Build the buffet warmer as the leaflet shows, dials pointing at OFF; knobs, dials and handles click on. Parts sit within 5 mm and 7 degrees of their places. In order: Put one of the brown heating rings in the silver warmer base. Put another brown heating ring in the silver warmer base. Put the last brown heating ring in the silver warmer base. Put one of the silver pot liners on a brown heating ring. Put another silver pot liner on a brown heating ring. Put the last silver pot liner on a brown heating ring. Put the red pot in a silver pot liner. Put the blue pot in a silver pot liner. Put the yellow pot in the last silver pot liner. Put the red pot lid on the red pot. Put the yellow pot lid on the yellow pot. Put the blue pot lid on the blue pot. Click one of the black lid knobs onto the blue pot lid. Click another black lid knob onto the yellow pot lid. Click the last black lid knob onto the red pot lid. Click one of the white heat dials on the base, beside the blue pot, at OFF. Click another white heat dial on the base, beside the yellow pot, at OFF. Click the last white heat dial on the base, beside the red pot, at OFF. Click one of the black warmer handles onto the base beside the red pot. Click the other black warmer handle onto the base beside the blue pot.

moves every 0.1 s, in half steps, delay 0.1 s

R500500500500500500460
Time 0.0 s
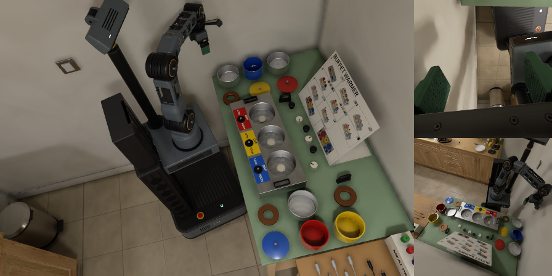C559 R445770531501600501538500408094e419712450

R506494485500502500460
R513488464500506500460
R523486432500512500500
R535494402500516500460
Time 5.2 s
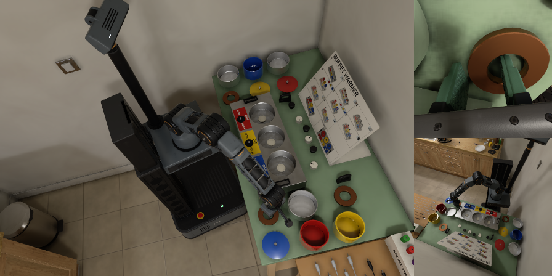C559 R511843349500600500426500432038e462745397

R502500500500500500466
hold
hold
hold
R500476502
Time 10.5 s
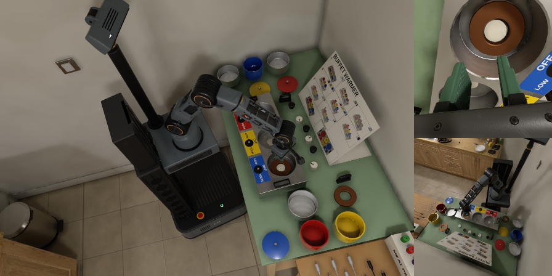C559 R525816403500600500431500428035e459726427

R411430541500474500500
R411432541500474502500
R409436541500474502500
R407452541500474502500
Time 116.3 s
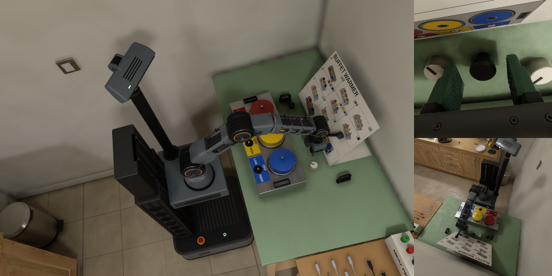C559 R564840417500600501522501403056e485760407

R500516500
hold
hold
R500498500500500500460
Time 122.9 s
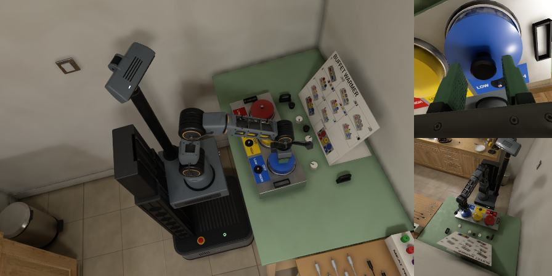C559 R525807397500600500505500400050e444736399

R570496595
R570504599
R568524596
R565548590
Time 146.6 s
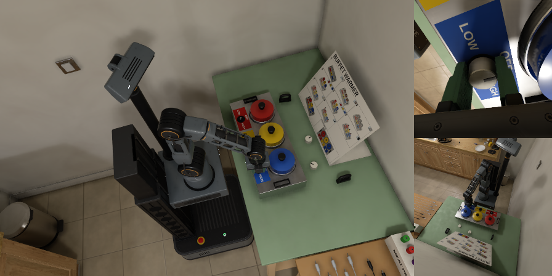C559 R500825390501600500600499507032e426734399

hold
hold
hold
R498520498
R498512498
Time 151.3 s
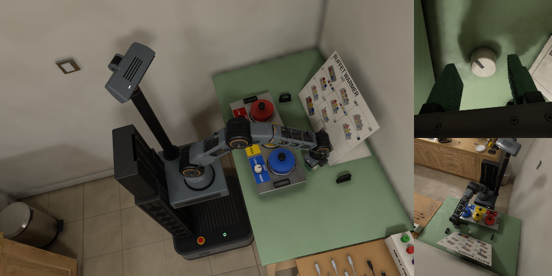C559 R562839398499600500584501554058e484758398

R500524500
R500516500
hold
hold
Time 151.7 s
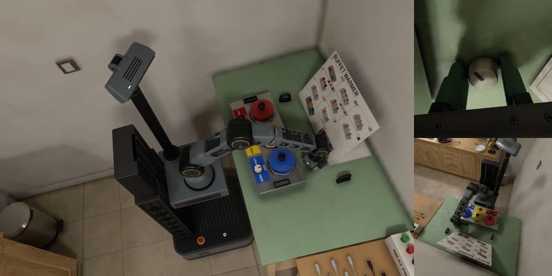C559 R562844398500600500584500554043e485759399

R500500500500500500460
R500500500500500500460
R500500500500500500466
hold
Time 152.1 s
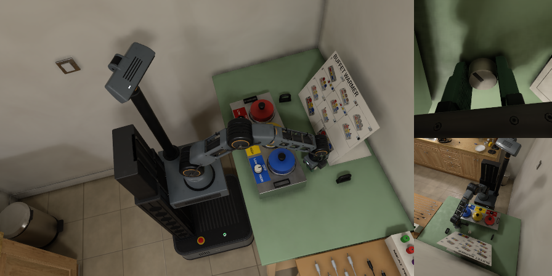C559 R562844398500600500584500554032e485759399

hold
hold
R500476500500506500500
R498452500500516500500
R487436506500534500500
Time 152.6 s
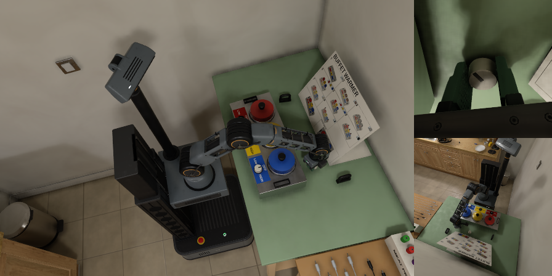C559 R562841398500600500586500551032e484759399

R477430509500548500500
R471424512500556502500
R467422513500558502500
R463424513500558500500
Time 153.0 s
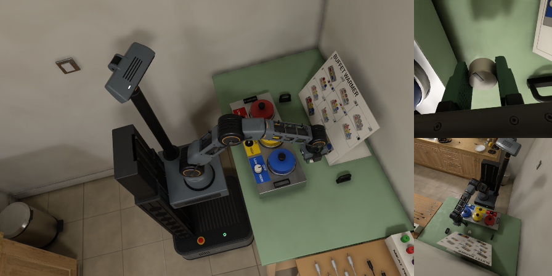C559 R557825400500600500599500517032e477752399

R460426516500558500500
R454432518500558502500
R444444522500558502500
R435458525500558502500
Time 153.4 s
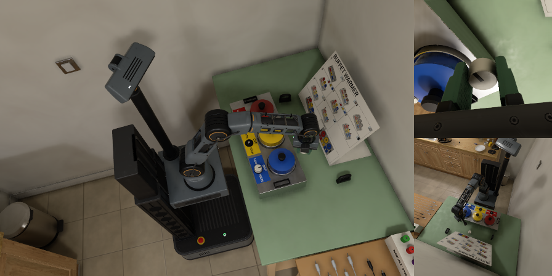C559 R547810403500600500596500473031e466744400

R427470528500558500500
R423482531498558500500
R421492531498558502500
R421498529500558502500
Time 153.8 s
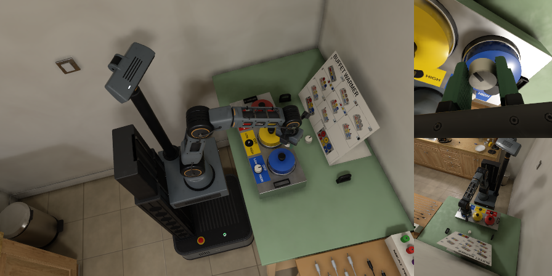C559 R531804410501600500576499435031e450737401

R421500529500558502500
R421504531500558500500
R421512531500558500500
R423520529500558502500
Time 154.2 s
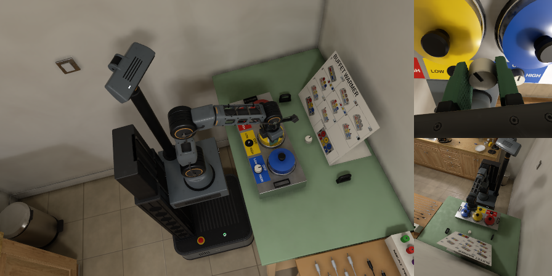C559 R514805416501600500540500408031e435734401

R427528528500558502500
R431536528500558500500
R437540525500554500500
R450538519500544502500
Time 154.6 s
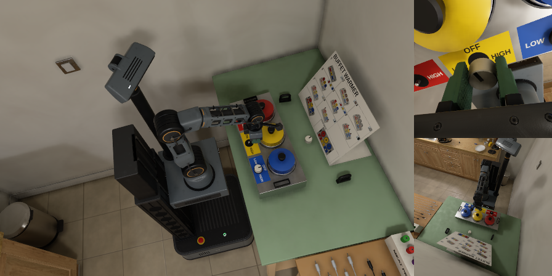C559 R498811422501600500498500400031e423734398

R467532513500534502500
R483518506500518500500
hold
hold
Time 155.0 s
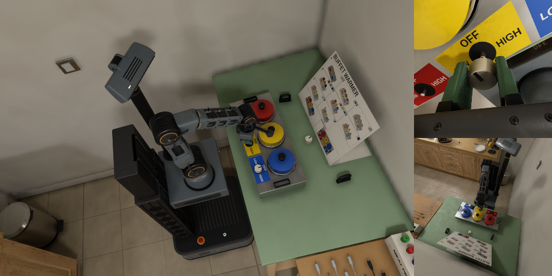C559 R492817425500600500478500403031e419734396

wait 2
R500502500
R502518500500496500500
R502532500500492500500
R500530500500494500500
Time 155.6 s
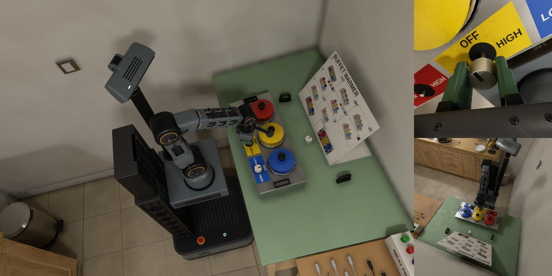C559 R492818424500600500479500402031e420734396

R498522500
R500518500
R502516500
R500510500
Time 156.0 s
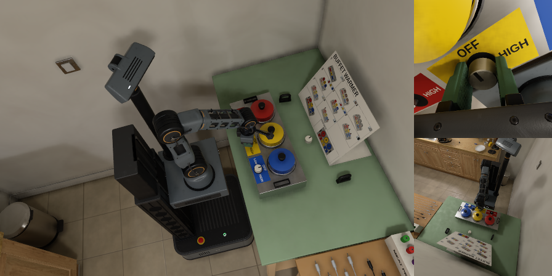C559 R492824425500600500482500402031e423734397

hold
hold
R500508500
R500516498
R498524498
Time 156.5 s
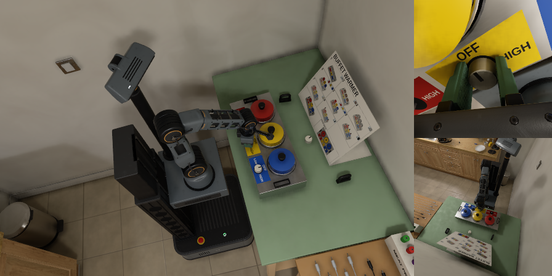C559 R492825425500600500482500402031e423734398

R498530498
hold
R500528498
hold
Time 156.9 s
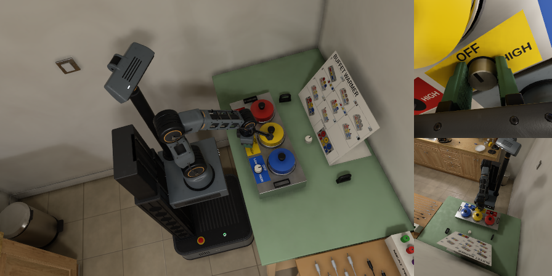C559 R492826425501600500482500402031e423734398

hold
R500520498
R500512498
R500506500500500502500
R500500500
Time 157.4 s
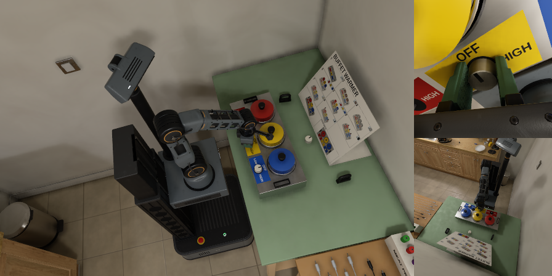C559 R492826425501600500482500402031e423734398

R500498500
hold
hold
hold
R502500500500500502515
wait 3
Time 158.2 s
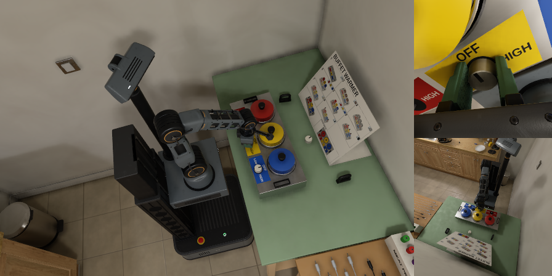C559 R492826425501600500482500402031e423734398

hold
hold
hold
hold
R500476500500500500512
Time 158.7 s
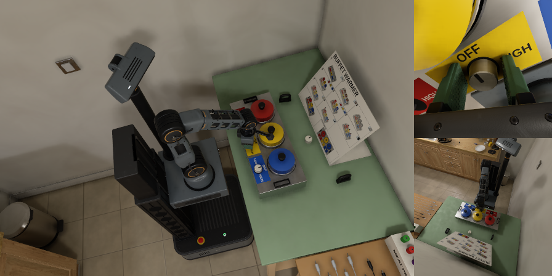C559 R492826425500600500482500402046e424734398

R504450499
R524428501
R551418505500498500500
R572418508
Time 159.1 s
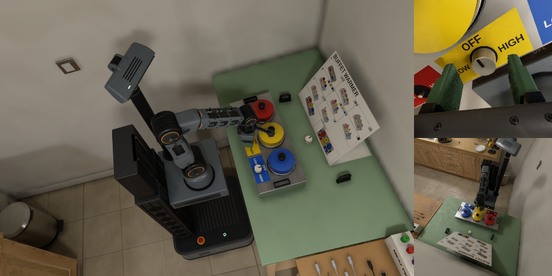C559 R494816425500600500482500402058e421734397

R584426511500498500500
R600448510500498500500
R613474511500498500500
R615504513500498500500
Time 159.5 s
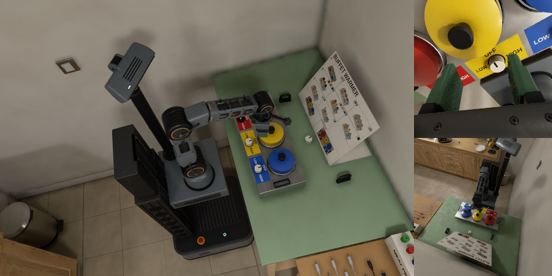C559 R512800427500600500483500401058e433734401

R611528511500498500500
R602554510500496500500
R592574510
R582586509500498498500
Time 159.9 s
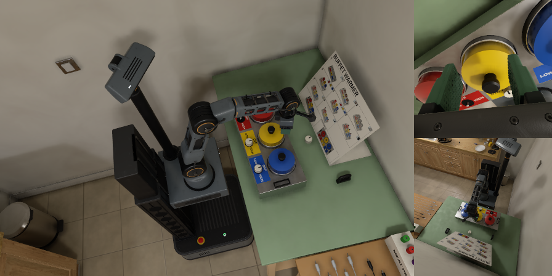C559 R535805429499600500485500401058e456740407

R578592508
R574592508500498498500
R570586507
R555570507500498498500
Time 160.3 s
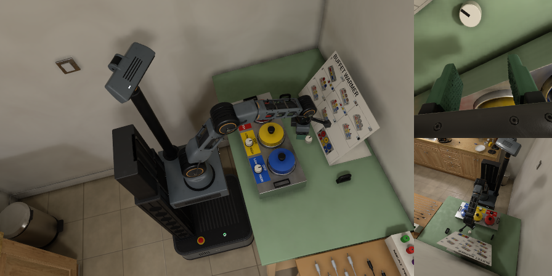C559 R552823431499600500487500401058e474750411

R539552505
R520528501
hold
hold
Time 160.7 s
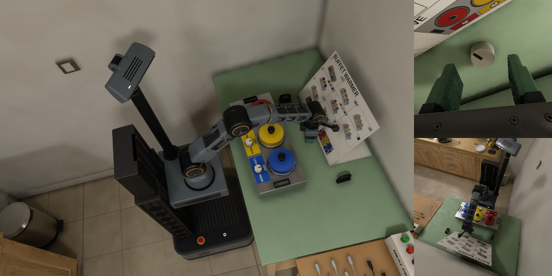C559 R561835432500600500487500401058e483759413

hold
R500514502
R500528502
R500532502
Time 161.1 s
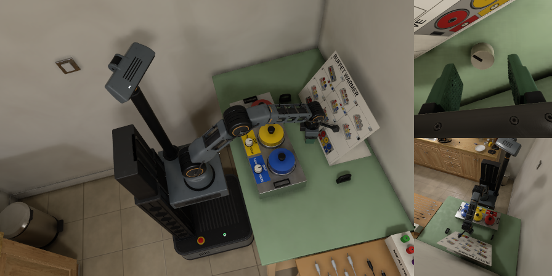C559 R561836432500600500487500401058e483759413

R500528500500500500484
R500526500
R500524500
R500514500
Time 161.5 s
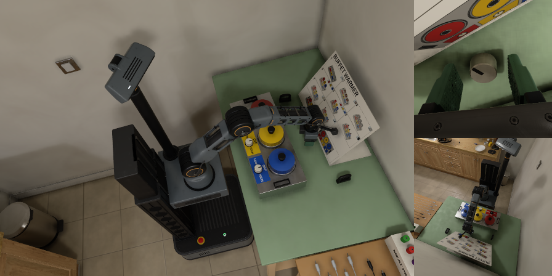C559 R561842432500600500487500401057e485761413

hold
hold
R500498500502500500460
R500500500502500500460
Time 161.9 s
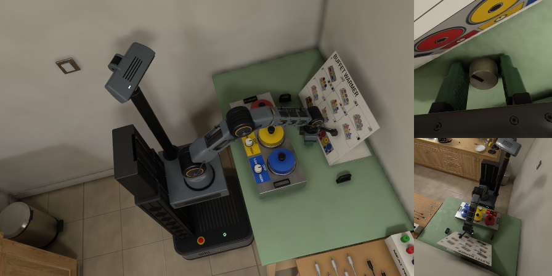C559 R561844432500600500487500401042e486762413

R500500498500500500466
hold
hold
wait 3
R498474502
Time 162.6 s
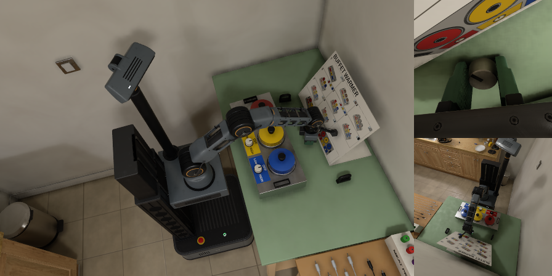C559 R561844432500600500487500401032e486762413

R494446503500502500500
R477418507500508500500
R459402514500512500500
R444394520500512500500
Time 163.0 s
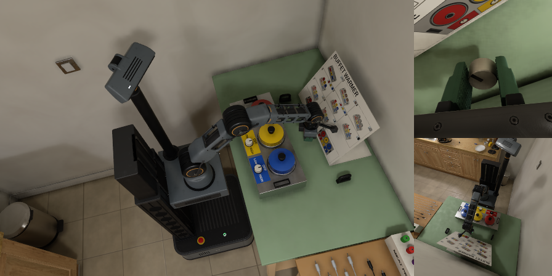C559 R559833433500600500485500401033e481757413

R435398523500512500500
R419416529498512502500
R404438535498512502500
R390466539500514502500
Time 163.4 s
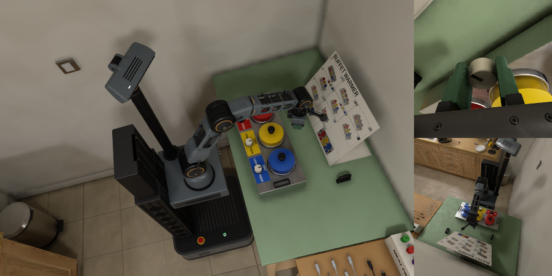C559 R545812438501600500476500403032e466745412

R384486540500514502500
R382496540500512502500
R381500543500512502500
R380500541500512502500
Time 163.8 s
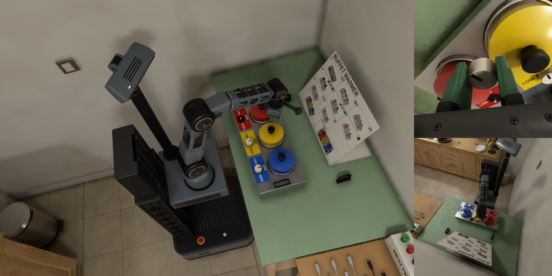C559 R520807446500600500466500406032e447737409

R382504540500514500500
R386518540500514500500
R398532536500512502500
R425542526500508502500
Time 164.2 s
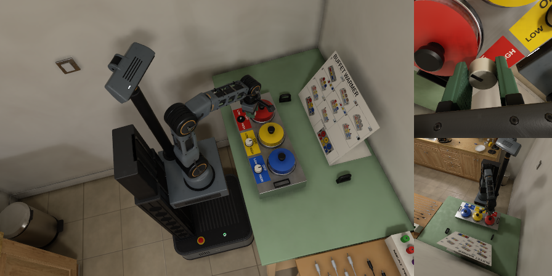C559 R495809455501600500457500410032e433734404

R456542514500506502500
R479528507
R494510503
hold
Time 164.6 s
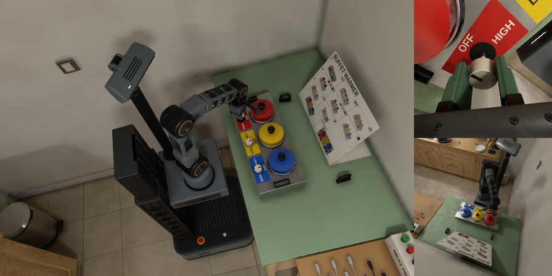C559 R484817459500600500453500412032e430734402

hold
R500506500498502500500
R500514500496504503500
R500520500494506503500
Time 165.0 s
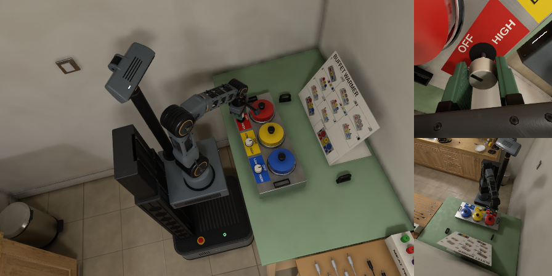C559 R484818459500600499452499412032e431734403

R500522500494506503500
R500520498496504503500
R500518498
R500516500
